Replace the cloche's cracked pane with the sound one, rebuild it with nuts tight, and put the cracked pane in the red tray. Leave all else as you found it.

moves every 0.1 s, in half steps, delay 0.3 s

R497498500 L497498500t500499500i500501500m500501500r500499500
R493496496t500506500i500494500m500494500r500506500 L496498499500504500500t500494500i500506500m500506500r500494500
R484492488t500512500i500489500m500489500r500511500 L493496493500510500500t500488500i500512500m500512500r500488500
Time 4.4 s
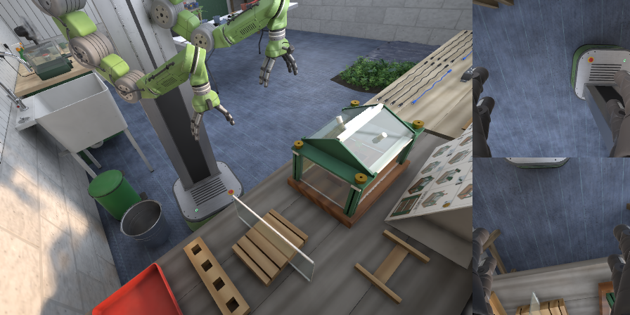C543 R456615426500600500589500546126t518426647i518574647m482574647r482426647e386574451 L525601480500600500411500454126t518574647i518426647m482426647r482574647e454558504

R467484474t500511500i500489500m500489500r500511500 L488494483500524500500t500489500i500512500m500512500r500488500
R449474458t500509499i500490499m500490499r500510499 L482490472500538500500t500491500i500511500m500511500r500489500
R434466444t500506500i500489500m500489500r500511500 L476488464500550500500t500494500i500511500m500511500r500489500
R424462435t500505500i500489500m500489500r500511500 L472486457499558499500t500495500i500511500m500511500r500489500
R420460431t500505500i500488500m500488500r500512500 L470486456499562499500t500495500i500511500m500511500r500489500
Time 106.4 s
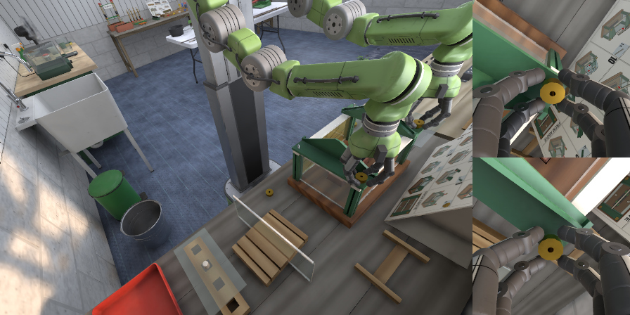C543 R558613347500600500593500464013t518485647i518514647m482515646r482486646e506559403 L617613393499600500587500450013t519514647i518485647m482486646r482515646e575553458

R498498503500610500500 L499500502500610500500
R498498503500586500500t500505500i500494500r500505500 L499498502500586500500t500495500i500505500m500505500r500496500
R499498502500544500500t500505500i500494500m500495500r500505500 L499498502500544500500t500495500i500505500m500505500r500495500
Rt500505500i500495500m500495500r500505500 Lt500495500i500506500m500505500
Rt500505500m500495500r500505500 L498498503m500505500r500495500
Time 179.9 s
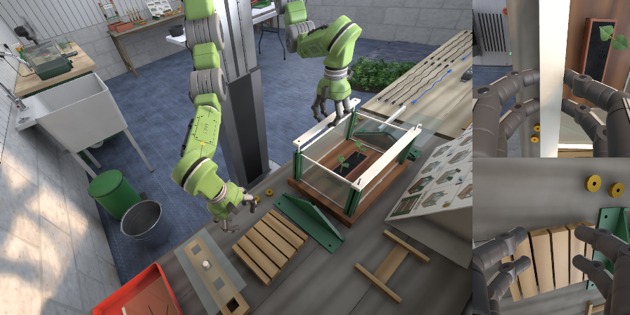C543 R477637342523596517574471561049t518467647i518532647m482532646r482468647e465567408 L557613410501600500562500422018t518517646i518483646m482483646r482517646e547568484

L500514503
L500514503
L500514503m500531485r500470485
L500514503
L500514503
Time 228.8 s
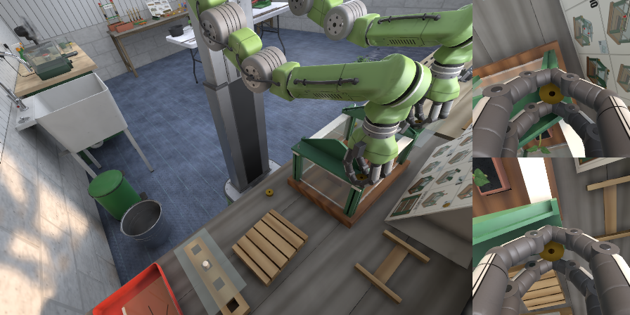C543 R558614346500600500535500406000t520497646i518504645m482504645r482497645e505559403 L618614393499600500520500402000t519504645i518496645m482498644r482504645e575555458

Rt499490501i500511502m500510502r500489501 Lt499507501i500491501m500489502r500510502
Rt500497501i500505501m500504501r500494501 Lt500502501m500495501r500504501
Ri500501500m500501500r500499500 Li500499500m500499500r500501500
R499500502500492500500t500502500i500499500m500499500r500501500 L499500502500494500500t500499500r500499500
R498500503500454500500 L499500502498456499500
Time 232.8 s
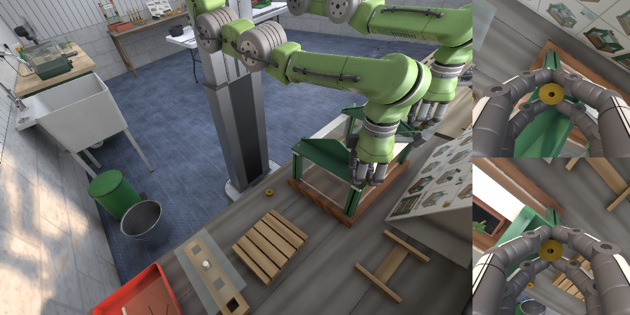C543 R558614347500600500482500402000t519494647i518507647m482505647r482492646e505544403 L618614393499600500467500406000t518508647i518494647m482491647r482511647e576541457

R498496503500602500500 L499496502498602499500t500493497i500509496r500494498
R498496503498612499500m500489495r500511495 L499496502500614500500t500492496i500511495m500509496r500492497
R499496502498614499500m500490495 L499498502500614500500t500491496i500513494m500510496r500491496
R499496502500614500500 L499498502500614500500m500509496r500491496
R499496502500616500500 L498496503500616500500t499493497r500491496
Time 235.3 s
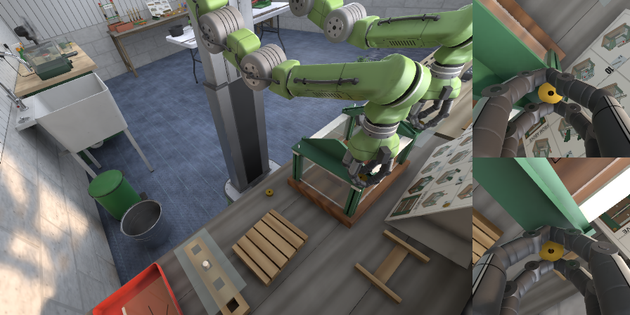C543 R558614347500600500598500480000t520495647i518503645m482506647r482498645e505558403 L618614393500600500594501465000t520499645i518492648m482498644r482507646e575555458

R499498502500616500500 L500498503500616500500i500513494r500491496
R496498502500590500500 L500498503500590500500
R498498503500548500500 L500498503500546500500i500514494
L499498502500514500500t499496499i500516493m500505498r500487495
Lt499495498i500518492m500506497r500485494
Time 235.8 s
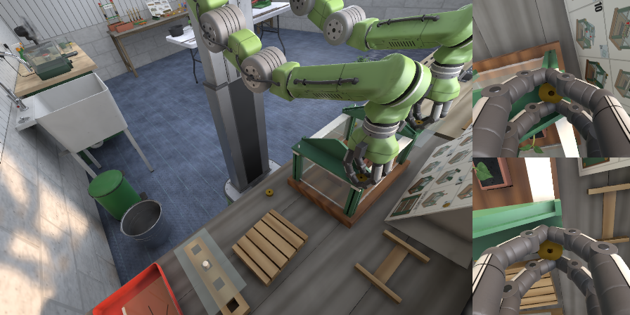C543 R558614347500600500539500408000t519492648i518502645m482509648r482499644e505559403 L617614393500600500524500403000t520499644i518491648m482499644r482509647e575557458

Lm500507497r500485493
Li500520491r500484493
Lr500485493
Rt499508496i500496498m500487494r500503498 L500498503t499500499i500514493m500502499r500490495
R499500502500496500500t499500498i500506501m500498497r500493501 L500496503t499510501i500504496m500493501r500499498
R499500502500462500500t499495499i500512502m500504498r500487502 Lt499516502i500496498m500486503r500505500
R498498503500428500500t499495500i500514503m500505499r500486503 L500496503t499514502i500495499m500486503r500505500
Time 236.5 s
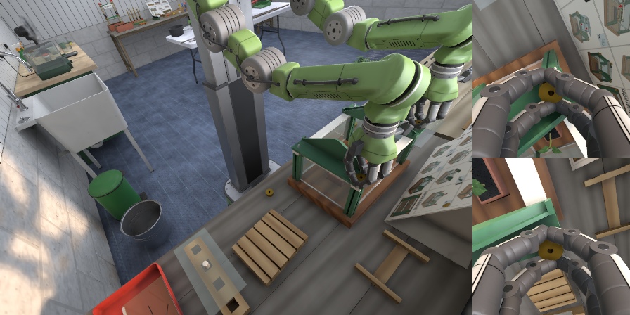C543 R558614347500600500533500406000t519491648i518502645m482509648r482499644e505559403 L617614393500600500518500402000t520499645i518489649m482499644r482510647e575557458

R496498502499408502500t500497500i500516504r500484504 L499488504t499511501m500485503
R496498502497404500500i500515503r500486503 L499480504t499504500i500497500m500488502
R498500503500404500500i500508501r500494501 L498472503t499501500i500499500m500496501
R499498502500404500500i500500499r500501500 L499468502m500501500
R499498502500404500500i500496500r500504500 L499472502
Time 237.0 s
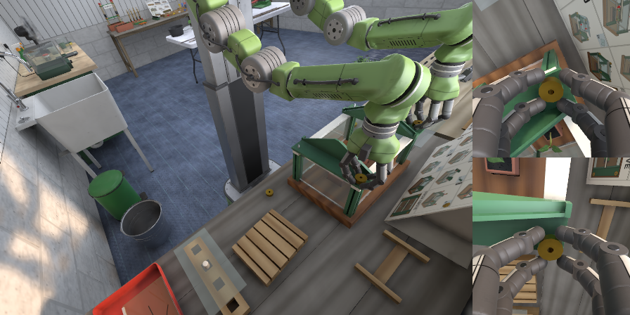C543 R558614346500600500581500442014t519486647i518516647m482514647r482483647e505559403 L618612393500600500518500402016t519517646i518485647m482483647r482515647e575556458

R499498502500404500500i500496500 L499478502
R498498503500404500500i500497500
R499498502500402500500t500503500i500497500m500497500r500504500
R498500503500402500500t500506500i500494500m500495500r500507500
R500498503500410500500m500495500
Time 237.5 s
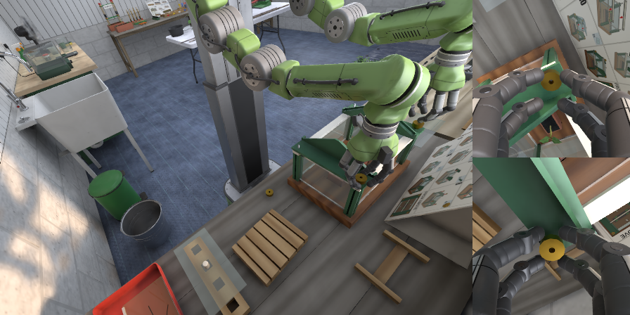C543 R558614346500600500597500524013t519486647i518515647m482514647r482485647e505557403 L618606393500600500518500402016t518516646i518484647m482484647r482515647e576554457

R498500503500442500500t500506500i500500499m500494500r500507500
Rt500505500i500501499m500494500r500506499
R499498502500496500500t500502499i500498499m500497499r500502499
R499498502500506500500t500504498i500491498m500494497r500507497
R498498503500538500500t500507496i500486496m500489495r500511495
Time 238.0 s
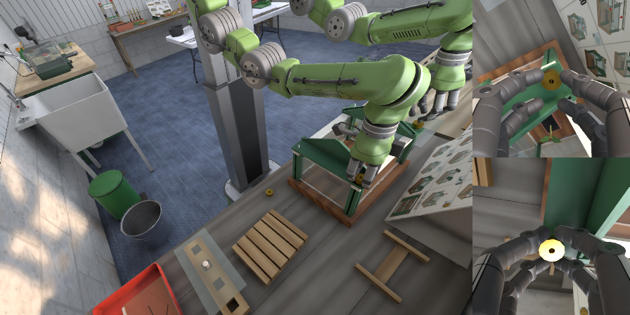C543 R558614347500600500566500576003t519493647i518512646m482508647r482493647e505556403 L618606393500600500518500402016t518516646i518484647m482484647r482515647e576554457

R499498502500574500500
R499496502500594500500
R499496502499598502500
R497496500500598500500t499508496i500492496m500488494r500509495
R497498500500598500500t499509496i500490495m500487494r500510495
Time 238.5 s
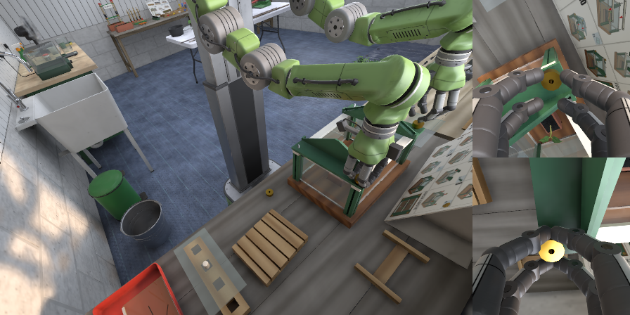C543 R558614347500600501591500541000t519493647i518505645m482508647r482497646e505557403 L618606393500600500518500402016t518516646i518484647m482484647r482515647e576554457

R497496500498598499500t499507497m500486494r500512494
R499496502500598500500t499509496i500492496
R497496500500598500500m500486493
R497496500500598500500
R497496500500598500500
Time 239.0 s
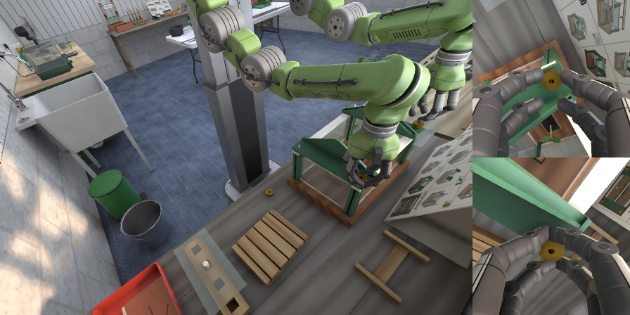C543 R558614347500600500590500457000t519494647i518502644m482509647r482500644e505559403 L618606393500600500518500402016t518516646i518484647m482484647r482515647e576554457

R497496500500592500500m500483492
R497496500498560499500e502492497
R497496500497526500500e501488498 Le502506497
hold
Rt500514494
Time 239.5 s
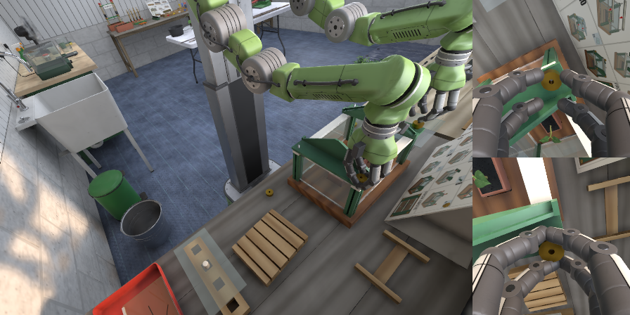C543 R558614347500600501536500407000t518490648i518500643m482512648r482503643e505559403 L618606393500600500518500402016t518516646i518484647m482484647r482515647e576554457

hold
L498498503t500501500i500499500m500499500r500502500
R497494500t500509496i500500499m500486494r500499500 L495496509500490500500
Rt500501498i500509502m500495497r500489502 L494498521500476500500
R497492500t500495498i500515503m500502498r500482503 L490498538500456500500i500499500
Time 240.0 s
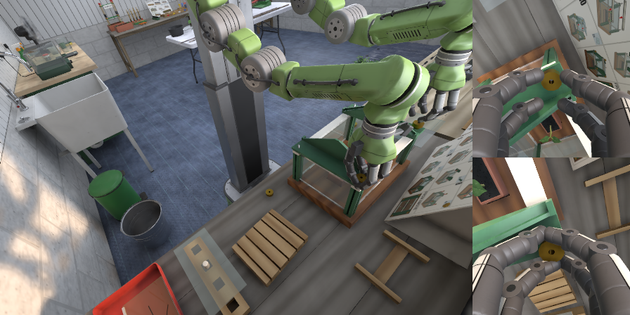C543 R558614347500600500533500406000t519490648i518499643m482513648r482504643e505559404 L618606393500600500518500402016t518516646i518484647m482484647r482516647e576555457

R497490500t500496499i500518504m500502498r500480504 L488498554500436500500
R497480500i500521505r500477505 L485498567500416500500
R496466502i500524507r500474507 L483500579500404500500
R493452502498498499500t500498500i500530507m500501500r500469507 L483508583500398500500
R489444504498490499500i500534507r500465507 L481516585502398501500
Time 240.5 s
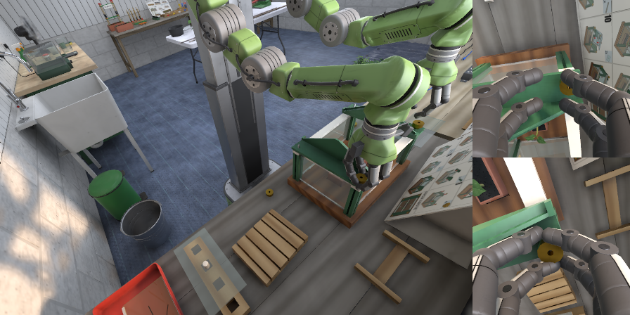C543 R558615347500600501533501406000t519485647i518499641m482516647r482502641e505559404 L616606403500600500560500420018t518517646i518483647m482483647r482517647e572560466

R474454513498470499500i500528504r500468505 L481528582502398501500
R453490527502446501500i500501500m500501500r500498500 L482540580502398501500
R437504534502422501500i500490499r500511499 L486554578502398501500
R428510540502408501500i500488499r500515499 L486564578502398501500
R422516543502402501500i500492499 L484572579502398501500
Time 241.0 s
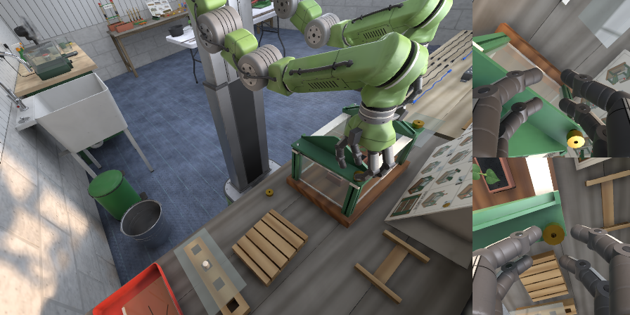C543 R553606349501600499552499415031t519483647i518530648m482516647r482468648e502559406 L611612424500600499600500498018t518517646i518483647m482483647r482517647e563565483

R420518543502400501500 L482576580500398500500e458528556
R418520545500400503500 L482578580500400500500e458530553
R418524545500400503500 L484578579500400500500
R421528545500400503500 L486574576501404498500
R421534545502400501500 L485570570501412498500
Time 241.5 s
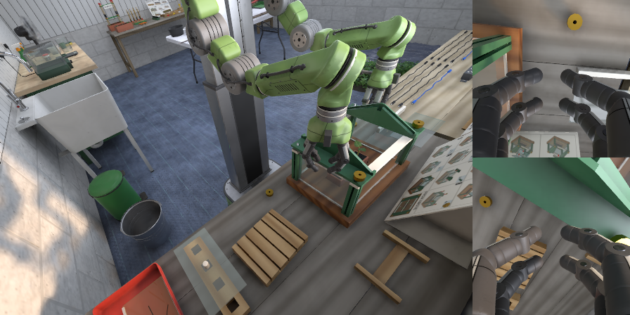C543 R533609359501600499598499483019t519483647i518518647m482517647r482482647e487565419 L608630444500600500562501578018t518517646i518483647m482483647r482517647e552572498

R422550543502404501500 L489562553501432498500
R425570540502408501500 L491554537500454500500
R437590534500420503500 L496540518500478500500
R449600529499434502500 L498526506
R459600523500448500500 L500512500
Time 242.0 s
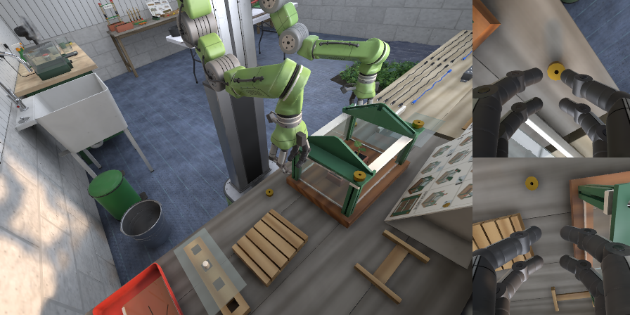C543 R513621370501600500577499564019t519483647i518517647m482517647r482483647e473569435 L605648460500600500498500600018t518517646i518483647m482483647r482517647e545575506

R464594520500460500500
R472578516497468500500
R480562512497476500500
R485542509498484499500
R491524505498490499500
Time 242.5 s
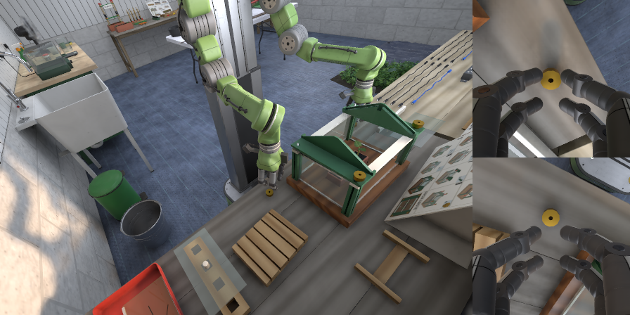C543 R503645376500600501540499592019t519483647i518517647m482517647r482483647e467574443 L605652460500600500495500600018t518517646i518483647m482483647r482517647e545575506

R495510503
R498504503
R499500502500500500500
hold
hold
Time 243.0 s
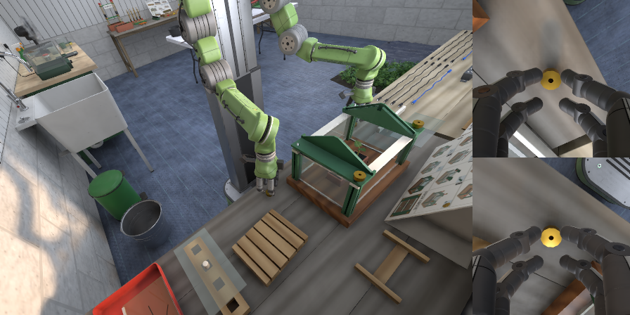C543 R501652377500600500532500595019t519483647i518517647m482517647r482483647e467576445 L605652460500600500495500600018t518517646i518483647m482483647r482517647e544575506

R499498502
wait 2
R499508502 L499508502
R499518502t500503500i500497500m500498500r500503500 L497520500t500498500i500503500m500503500r500497500
R500526503t500504499i500495498m500496499r500506498 L497526500t500497499i500505498m500505498r500495498
R502528501t500502500i500498500m500498500r500503500 L499528502t500498500i500503500m500503500r500497500
R500524500t500505500i500495500m500496500r500505500 L499524502t500496500i500505500m500505500r500495500
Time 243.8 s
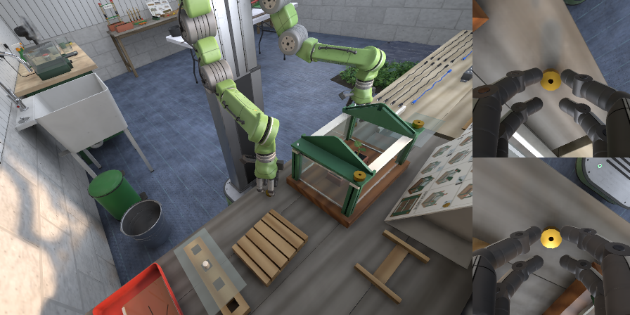C543 R501654377500600500532500595018t519483647i518517647m482517646r482483647e467576444 L605654460500600500495500600017t518517646i518483647m482483647r482517647e545576506

R498518503i500497501m500496501 L499516502
R499508502t500505500i500495500m500496500r500505500 L499508502t500496500i500505500m500505500r500495500
Rt500505500i500495500m500495500r500505500 L499502502t500496500i500505500m500505500r500495500
Rt500505500i500495500m500495500r500505500 Lt500496500i500505500m500505500r500495500
Rt500505500i500495500m500495500r500505500 Lt500496500i500505500m500505500r500495500
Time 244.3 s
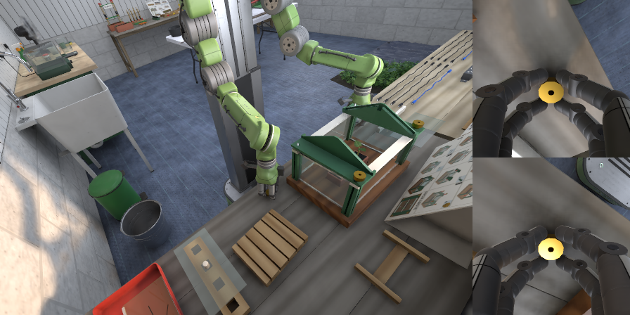C543 R501659377500600500532500595005t519490647i518511647m482511647r482490647e467577443 L605659460500600500495500600006t518511646i518490647m482490647r482510647e546576505

Rt500502499i500498499m500498499r500503499 Lt500496501
R499498502t500506497i500492496m500492496r500508496 Lt500499500i500503499m500504499r500496499
R499492502t500509496i500486494m500487494r500514494 L499492502t500494498i500510496m500510496r500490496
R499482502t500510495i500484493m500485493r500515493 L499484502t500491495i500515493m500515493r500485493
R499474502i500487494 L500476500t500489495i500516492m500517492r500483492
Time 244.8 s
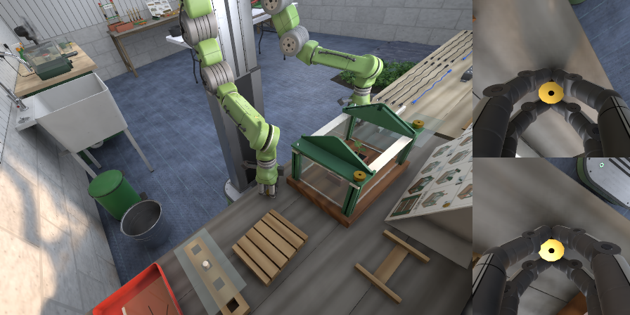C543 R501659377500600500532500595000t519494647i518508647m482508647r482494647e467577443 L604659460500600500495500600000t518508647i518493648m482493648r482507648e545576505

R500472500m500490495 L499474502m500513493r500487493
R499478502t499507497 L499476502m500512494
R498482499 L499482502
Rt499506498i500491496m500492497r500509496 L499490502
R499496502m500492496
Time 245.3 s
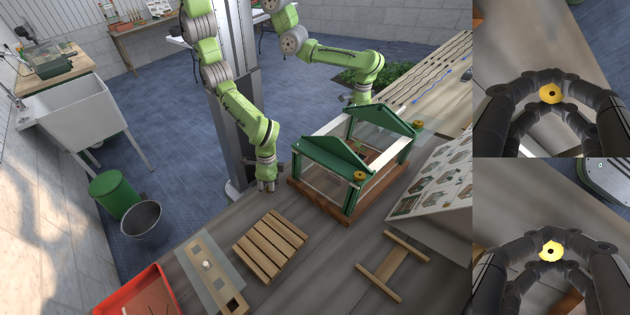C543 R501654377500600500532500595000t520497645i518503645m482503645r482497646e467576445 L605654460500600500495500600000t519504646i518497646m482498646r482503646e545576506

hold
Rm500492496
R499496502 L500496500500498500500
R503488500500492500500 L501488496500494500500
R508474496500482500500 L506476487498486499500
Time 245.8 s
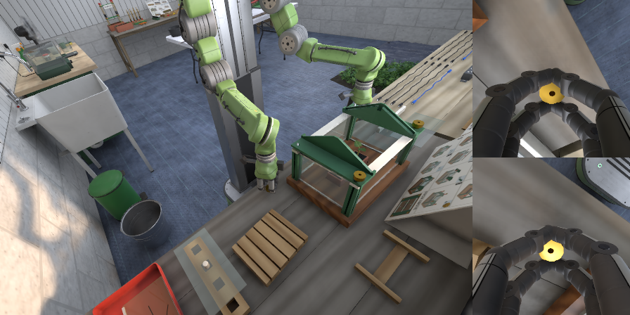C543 R501653377500600500532500595000t520497646i518504646m482503645r482497646e467576445 L605653460500600500495500600000t519504646i518497646m482498646r482503646e544575506

R516448490500464500500i500490495m500491496r500510495 L513456474498470499500
R522424485500448500500 L521436463500456500500
R531402481500432500500t499506497i500489495 L527416450500444500500
R535390479500422500500 L530406442500436500500
R537386479500414500500 L533400439500432500500
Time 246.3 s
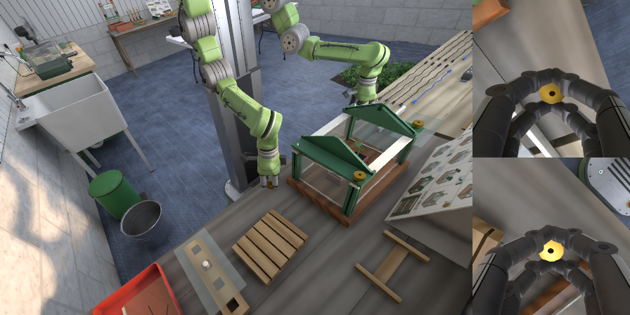C543 R504643375500600500509500600000t520497646i518504646m482503645r482497646e468574443 L607644455500600500475500597000t519504646i518497646m482498646r482503646e548573503

R537388479502410501500i500490495 L530398440500430500500
R539400483502404501500 L524398440500422500500
R538414487500400500500 L515402443499416502500
R535434495500398500500 L490420454499408502500
R533452500500398500500 L465440467500402500500
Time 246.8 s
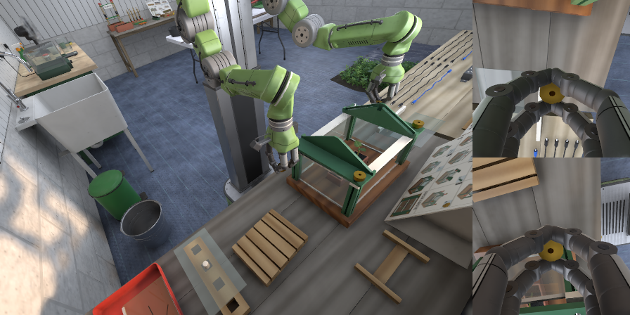C543 R514615370500600500437500578000t520497646i518504646m482503645r482497646e473564434 L615619439501600500424500565000t519504646i518497646m482498646r482503646e559564492

R531470506501398498500i500489495 L440466483500400500500
R531482509501398498500e508488493 L423484495500400500500e465484521
R530492511500398500500e508500493 L412500504499404502500e460492532
R530496511500398500500i500490495e509504495 L413506507499412502500e460498535
R528500512500400500500e508504496 L425508507499426502500e468504531
